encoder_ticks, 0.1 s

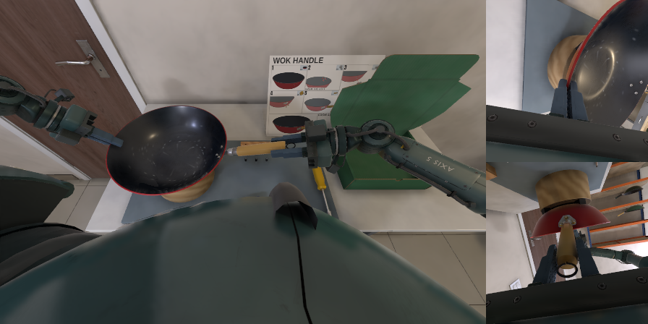R joints 54 48 -71 108 -53 41 110, 398 -8 1019, -7 95 -32, -100 -8 -2, 29. L joints 57 103 -75 106 -54 57 -1, 349 437 986, 26 -49 -83, 12 -84 53, 3. Torso joints 448. Base. Head 12 55. Camera 100 15 1365, 56 12 -82, 21 -98 0
2661,2591,1241,3281,1448,2513,3298,29,2693,3219,1194,3250,1439,2700,2040,3,448,0,0,2048,2185,2675

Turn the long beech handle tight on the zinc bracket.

2713,2602,1174,3281,1506,2481,3596,0,2693,3217,1195,3248,1440,2703,2045,0,448,0,0,2048,2185,2674
